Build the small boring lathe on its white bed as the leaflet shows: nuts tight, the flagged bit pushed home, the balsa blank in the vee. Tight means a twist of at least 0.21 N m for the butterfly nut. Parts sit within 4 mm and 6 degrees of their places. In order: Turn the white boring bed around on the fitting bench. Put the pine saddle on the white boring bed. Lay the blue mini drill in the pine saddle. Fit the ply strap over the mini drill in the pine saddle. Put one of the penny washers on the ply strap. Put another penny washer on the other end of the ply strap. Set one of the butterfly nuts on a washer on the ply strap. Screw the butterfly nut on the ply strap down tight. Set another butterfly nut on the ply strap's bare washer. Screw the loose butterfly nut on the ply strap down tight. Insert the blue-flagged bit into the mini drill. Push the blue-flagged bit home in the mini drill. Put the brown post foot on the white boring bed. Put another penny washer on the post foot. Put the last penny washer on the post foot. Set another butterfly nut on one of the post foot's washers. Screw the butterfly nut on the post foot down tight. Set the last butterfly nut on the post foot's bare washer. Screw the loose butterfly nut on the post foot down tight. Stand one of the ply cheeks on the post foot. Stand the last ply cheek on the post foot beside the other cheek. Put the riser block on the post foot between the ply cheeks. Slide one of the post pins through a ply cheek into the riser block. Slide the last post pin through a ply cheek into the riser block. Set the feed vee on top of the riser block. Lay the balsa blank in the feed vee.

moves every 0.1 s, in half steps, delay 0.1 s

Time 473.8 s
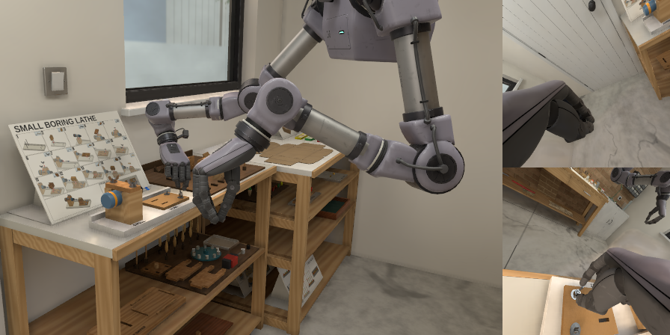C514 R448609597500600498557498418005t515532625i522561625m505543574r489540566l473538559e501534594 L489573439504599484600496502000t514459624i521449625m505450625r489449622l471448609e586551456

R502526500502516498500
R498518502502574500500
R503512508502610500500
R502504504500620500500
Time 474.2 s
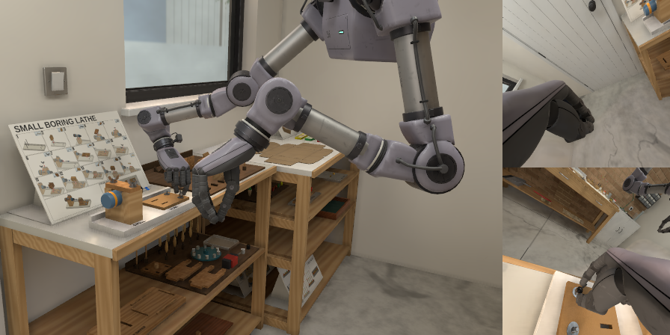C514 R448613596502600499561498421006t515532625i522562625m505543574r489540566l473538559e498532594 L489572439504599484600496502000t514459624i521449625m505450625r489449622l471448609e586551455

R502502502498622500500
R502500502498624502500i500499501
R502498500498620502500t500499500
R504498500498622502500
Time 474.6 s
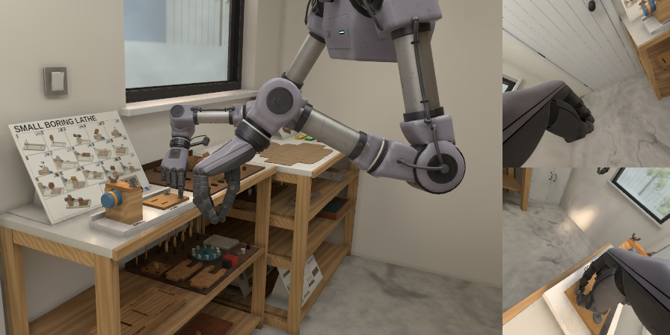C514 R448613597501600499480500402006t515532625i522562626m505543574r489540566l473538559e525545607 L489573439504599484600496502000t514459624i521449625m505450625r489449622l471448609e586551455

R502500500498622504500
R502500500498622504500t500501500i500499499
R502498502500622504500t500501500
R502498500502620502500
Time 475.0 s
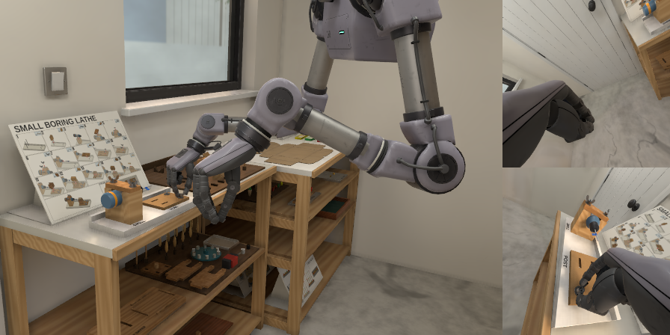C514 R449614597500600498412499453007t515531625i522561626m505543574r489540566l473538559e548551603 L489573439504599484600496502000t514459624i521449625m505450625r489449622l471448609e586551455

R502498500502614502500
R502498500502614502500
R502498498504616502500
R502498498504620502500
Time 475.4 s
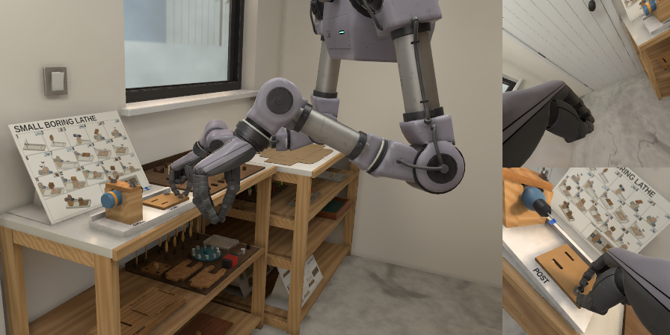C514 R449614597498600499406499534006t515532625i522561625m505543574r489540566l473538559e553555583 L489572439504599484600496502000t514459624i521449625m505450625r489449622l471448609e586551455

R502494498504578502500
R500488502502488500500
R500484504502414500500
R498480506500384500500
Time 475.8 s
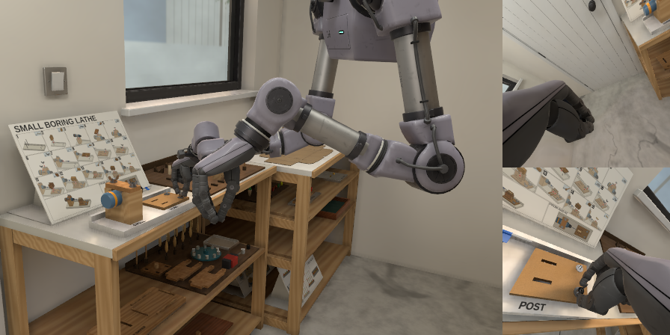C514 R449613597498600501430498571006t514531625i522561625m505543574r489540566l473538559e549554574 L489572438504599484600496502000t514459624i521449625m505450625r489449622l471448609e586551455

R496480502500380500500
R494482500498378502500
R496488498498376502500
R496492498498376500500
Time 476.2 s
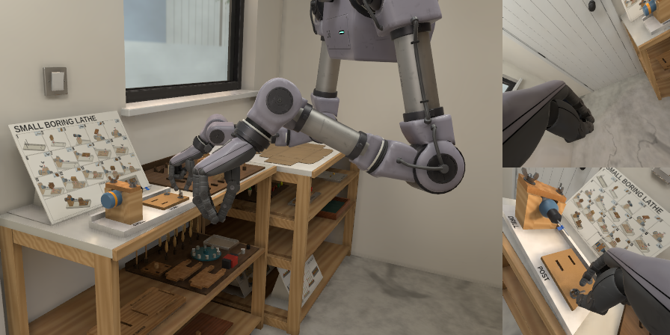C514 R449609598498600500400498495006t515531625i522561625m505543574r489540566l473538559e554554592 L489572439504599484600496502000t514459624i521449625m505450625r489449622l471448609e586551455

R496494498496378498500
R496496498496378498500
R496496498496378500500
R498496496496378500500
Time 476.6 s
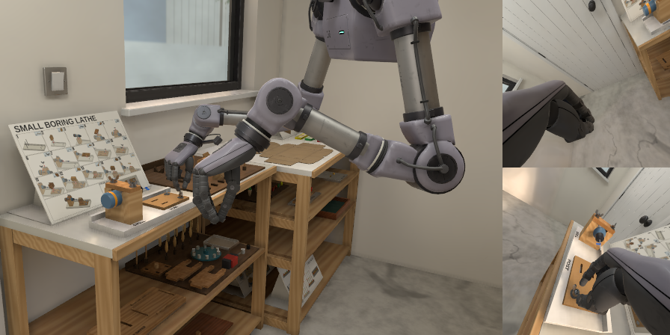C514 R448609598499600499440499420006t515531625i522561625m505543574r489540566l473538559e540548609 L489573439504599484600496502000t514459624i521449625m505450625r489449622l471448609e586551455

R498496496496378498500
R500496494498378498500
R499496492500378498500
R501496492500380496500
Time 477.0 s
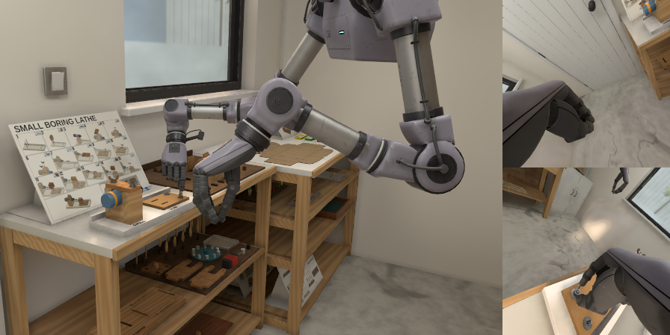C514 R448609597500600498523498403006t515531625i522561625m505543574r489540566l473538559e514541603 L489573439504599484600496502000t514459624i521449625m505450625r489449622l471448609e586551456

R502502494500398496500
R500514496502444498500
R502522498502482498500
R502512500
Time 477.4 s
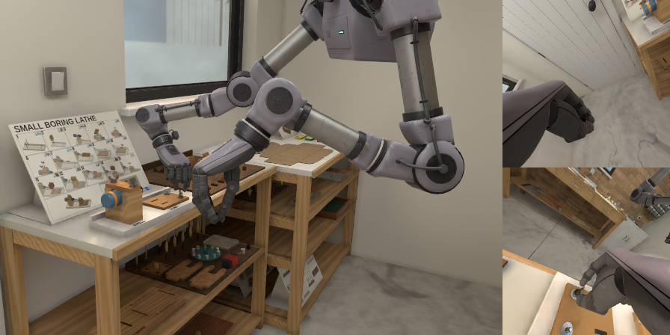C514 R448610596502600498578497437006t515531625i522561625m505543574r489540566l473538559e495529590 L489572439504599484600496502000t514459624i521449625m505450625r489449622l471448609e586551456

hold
hold
hold
R498506502502548500500
